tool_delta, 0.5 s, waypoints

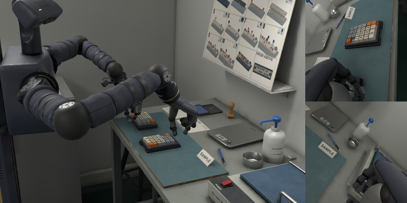R 94 570 1194, -7 100 -3, 90 8 43, 11, tips 15 28 124, 15 66 126, 6 43 74, -10 41 66, -21 39 60. L -92 728 1666, -6 100 4, -87 -7 49, 5, tips 15 -33 125, 15 -61 125, 6 -44 73, -10 -40 65, -21 -39 58. Base. Camera 793, 0 36 93, 100 -1 0

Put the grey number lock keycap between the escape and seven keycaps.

R500500501t500500500i500499500m500500500r499500500l500499499 L512440494500508405496t500497499i500502500m500501500r500500501l500500500 B500500500
